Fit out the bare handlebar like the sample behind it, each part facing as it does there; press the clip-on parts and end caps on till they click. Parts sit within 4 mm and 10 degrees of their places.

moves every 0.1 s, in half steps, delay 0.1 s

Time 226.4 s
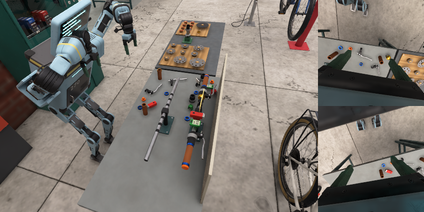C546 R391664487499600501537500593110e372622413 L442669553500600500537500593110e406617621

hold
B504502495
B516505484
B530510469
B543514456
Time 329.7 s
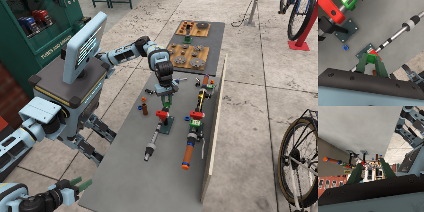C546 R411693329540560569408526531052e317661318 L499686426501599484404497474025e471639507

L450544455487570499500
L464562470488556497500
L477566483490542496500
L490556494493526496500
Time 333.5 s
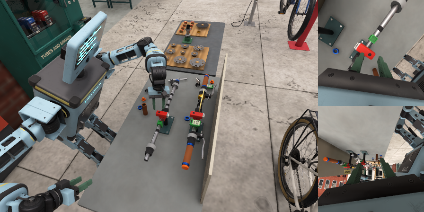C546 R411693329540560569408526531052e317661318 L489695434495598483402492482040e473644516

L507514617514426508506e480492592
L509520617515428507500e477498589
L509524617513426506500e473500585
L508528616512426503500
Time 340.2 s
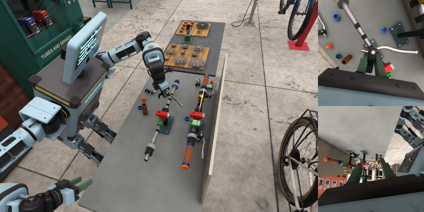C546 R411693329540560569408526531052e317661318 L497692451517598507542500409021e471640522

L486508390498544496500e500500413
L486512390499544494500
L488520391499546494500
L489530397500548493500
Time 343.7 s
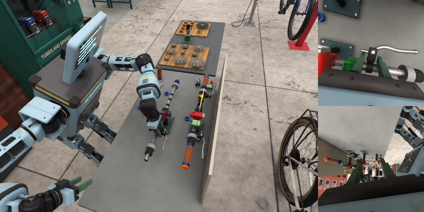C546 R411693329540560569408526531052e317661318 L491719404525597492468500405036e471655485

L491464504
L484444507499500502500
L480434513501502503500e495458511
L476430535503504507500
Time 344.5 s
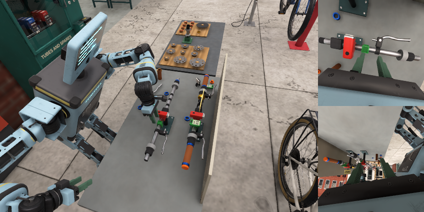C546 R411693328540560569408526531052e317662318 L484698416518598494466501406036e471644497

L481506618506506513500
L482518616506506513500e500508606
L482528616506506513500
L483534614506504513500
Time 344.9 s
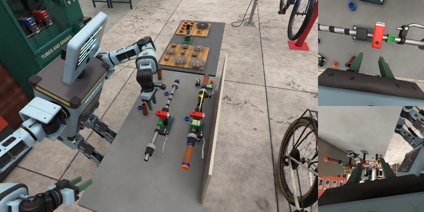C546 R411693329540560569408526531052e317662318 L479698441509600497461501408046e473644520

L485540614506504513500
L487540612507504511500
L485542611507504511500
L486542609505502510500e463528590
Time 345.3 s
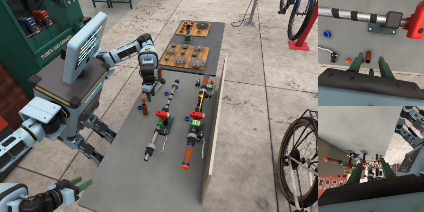C546 R411693329540560569408526531052e317661318 L476706465500600501458501409046e469650542

L486544609505502510500e455530590
L486544609505502510500e450530584
L486546609507502511500
L487542607507502511500
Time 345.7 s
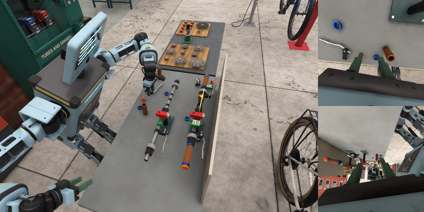C546 R411693329540560569408526531052e317662318 L473716489492600505456501410046e460657562

L485544606506502513500
L485550606506502513500
L485554599505504510500
L487552577505504510500
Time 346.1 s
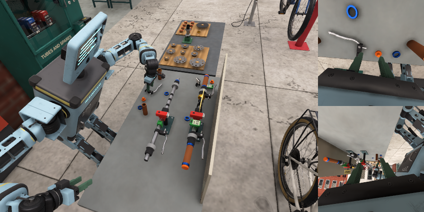C546 R411693329540560569408526531052e317662318 L470725512483598509455500411046e446664577

L489548552504502509500
L493538526
L496528510502500501500
L499514502
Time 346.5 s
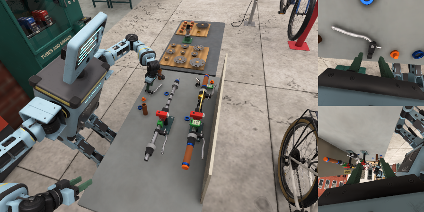C546 R411693329540560569408526531052e317662318 L467735525477597511453499412046e439668582

L500504500
hold
hold
L497526501
L494550501e509502494
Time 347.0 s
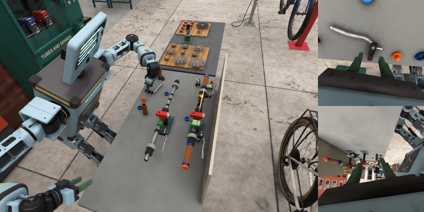C546 R411693329540560569408526531052e317662318 L467737525477597512453500412046e439669582

L494548501e509500494
L497528501e505502496
L497514501e500504500
Le501502498
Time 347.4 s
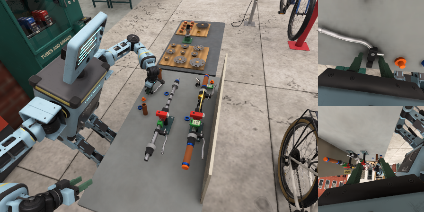C546 R411693329540560569408526531052e317662318 L466746525477596512453500412046e440669581

hold
L500500500500500500460
L500500500500500500460
L500500500500500500461
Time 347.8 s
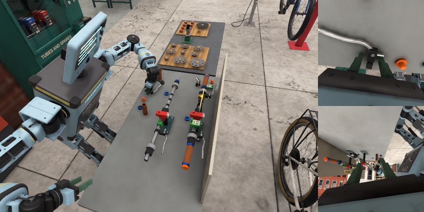C546 R411693329540560569408526531052e317662318 L466747525477597512453500412039e440669581

hold
hold
hold
L501484498
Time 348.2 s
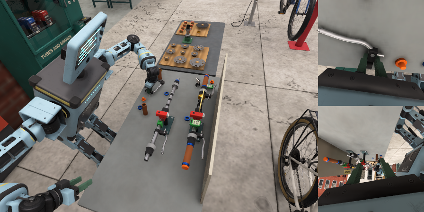C546 R411693329540560569408526531052e317662318 L466747525477597512453500412021e440669581

L505466496
L512440489
L522420476500498500500
L535418458503496499500
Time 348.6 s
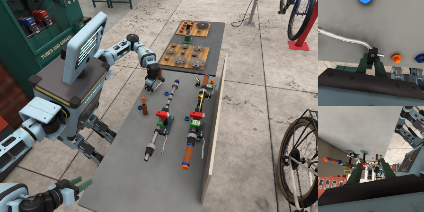C546 R411693329540560569408526531052e317662318 L468737523477597512453500412021e440668581

L545426443506494499500
L551432438508492495500
L554432437506492494500
L555432438506492494500
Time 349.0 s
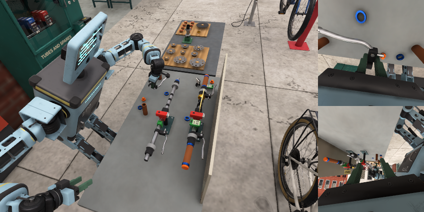C546 R411693329540560569408526531052e317662318 L478721511479597515458505409021e451663573

L557434439505492496500e549460434
L562440439501492498500
L567444438497494501500
L571460436493494503500
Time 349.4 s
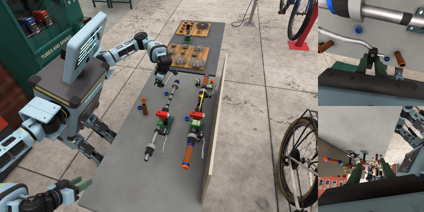C546 R411693329540560569408526531052e317661318 L491708498480597515463507407021e462655558

L575472434492494505500
L577492433493494503500
L574506438494496501500
L556518455496496500500
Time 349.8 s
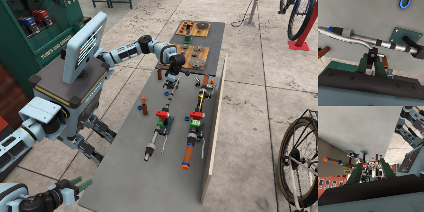C546 R411693329540560569408526531052e317661318 L507703484476597510467501405021e470653540

L534524472497496501500
L516524489
L507518497
L503508499
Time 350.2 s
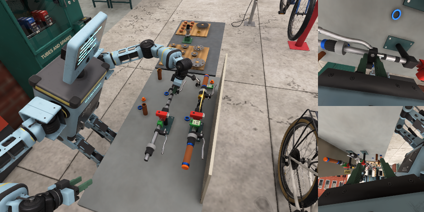C546 R411693329540560569408526531052e317661318 L513707478475596508469500405021e474656530

hold
hold
L500516500e501498498
L501530498
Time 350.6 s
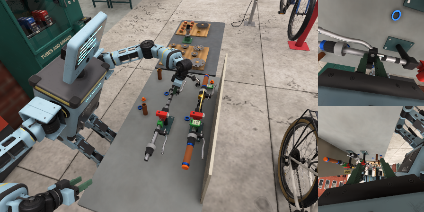C546 R411693329540560569408526531052e317661318 L514708478475597508469500405021e474656530

L501534498
L500530500
L499526502
L500522500
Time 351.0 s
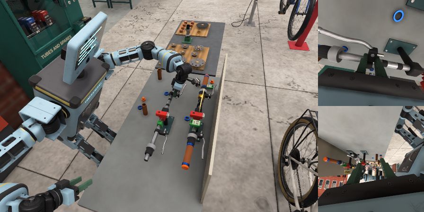C546 R411693329540560569408526531052e317661318 L514715478475597508469500405021e474658529

L499522502502500501500
L497524501
L497528501
L497534501
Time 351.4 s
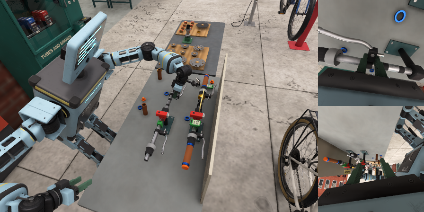C546 R411693329540560569408526531052e317661318 L514718478475596508469500405021e474660529

L497536501
hold
hold
L497518501
L499504502500500500515
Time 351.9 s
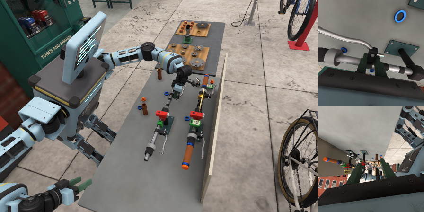C546 R411693329540560569408526531052e317661318 L514718478475596508469500405021e474660529

L499500502
hold
hold
hold
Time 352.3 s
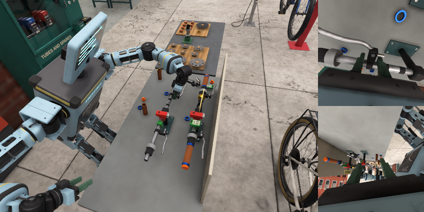C546 R411693329540560569408526531052e317662318 L514718478475596509469500405036e474660529

hold
L497484501
L493466503
L486444508499500497500
L477428518500500496500
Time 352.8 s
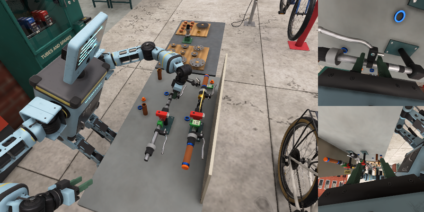C546 R412693328540560569408525531052e317662318 L514716478475596508469500405036e474659530

L466438540500500493500
L456452560497500489500
L451464575495498485500
L448474583496500483500
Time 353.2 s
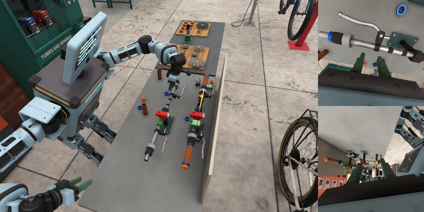C546 R411693328540560569408526531052e317661318 L506702486481598507469501405036e469653543

L446482586495500482500e433500607
L447488585492500483500
L454492577492500486500
L462494564496500491500
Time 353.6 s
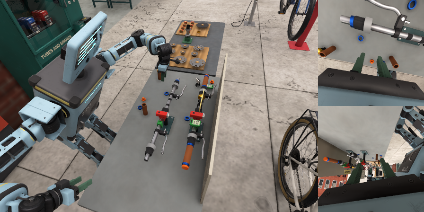C546 R411693328540560569408526531052e317661318 L495698504495600502469500405036e455653566

L471494546499500494500
L479494529
L489496514
hold
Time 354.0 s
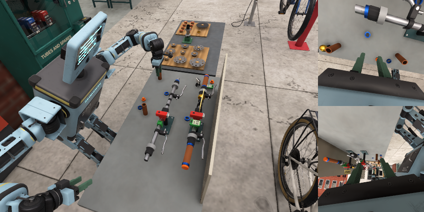C546 R411693329540560569408526531052e317661318 L489696515500600500469500405036e445657577

hold
hold
B500501500
B500504500
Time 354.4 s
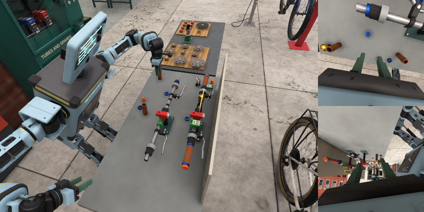C546 R411693329540560569408526531052e317661318 L488696515500600500469500405036e445657577

B500507500
B500512500
B500516500
B500520500
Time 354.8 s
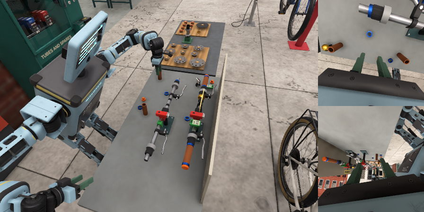C546 R412693331540560569408526531052e318661321 L489696518500600500469500405036e445657580

B500523499
B500526499
B500528500
B500531500
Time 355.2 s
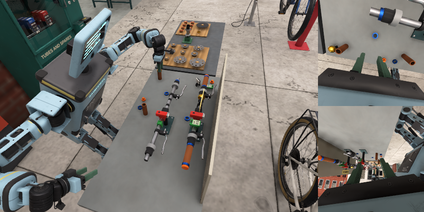C546 R415693340540560569409526531052e321661330 L492696527500600500469500405036e449657589

B500534499
B500536499
B500537500
B500538500
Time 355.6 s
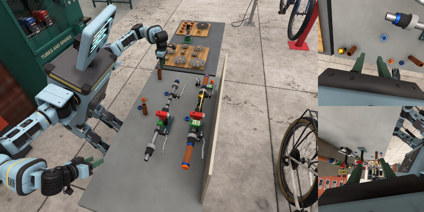C546 R419693354540560569409526531052e325661344 L496696541500600500469500405036e453657603

B501538499
B501538499
B500538500
B500538500
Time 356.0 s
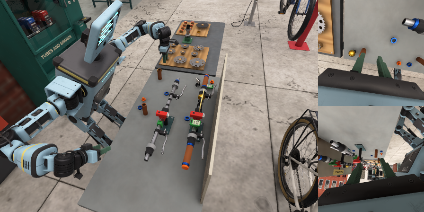C546 R424693370541560569409526531052e330661360 L502696556500600500469500405036e459657618

L499500502 B500536499
B500535499
B500533500
B500530500
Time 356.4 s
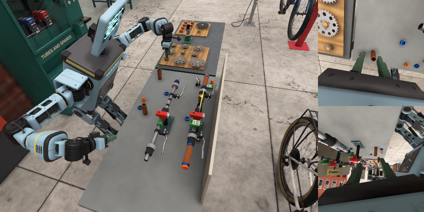C546 R429693385541560569409526532052e335661375 L507696571500600500469500405036e464657633

B500527500
B500525500
B500522500
B500518499
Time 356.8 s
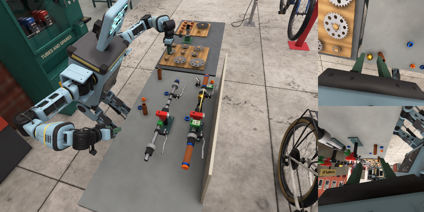C546 R433693396541560569409526532052e338661386 L511696583500600500469500405036e467657645

B500514499
B500510500
B500506500
hold
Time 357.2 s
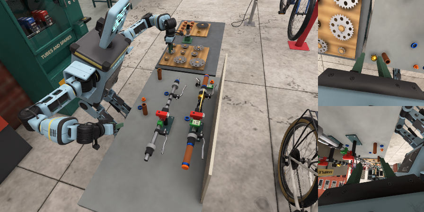C546 R434693403541560569409526532052e340661393 L513696589500600500468500405036e470657651

hold
L496500495
L481508481501502503500
L463520465503506507520
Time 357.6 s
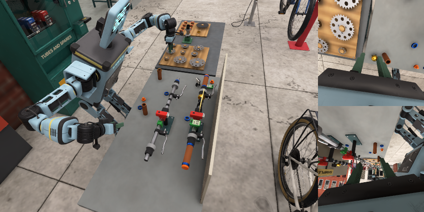C546 R434693403541560569409526532052e340661393 L513696589500600500468500405036e470657651

L441532447505514515500
L427542433505520522500
L424552429510522522500
L430558435512522519500e551498445
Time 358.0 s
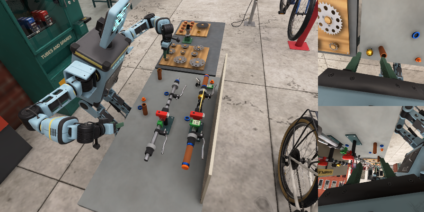C546 R434693403541560569409526532052e340661393 L501703578490599504460499408056e475657646

L445562452509518515500e542504451
L463558469505514510500e531512463
L478548486503508507500e517514480
L490536496
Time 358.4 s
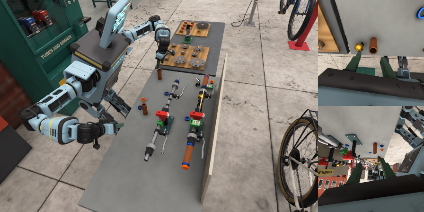C546 R435693403541560569409526532052e340661393 L489715568480597513447501415056e484658636

L497518498499502502500
L500504500
L500500500500500500500
hold
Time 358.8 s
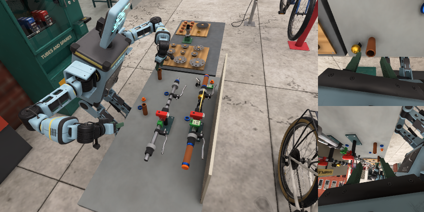C546 R435693403541560569409526532052e340661393 L487720567478597514446500416056e485659635

hold
L498516503
L497534505
L495542504
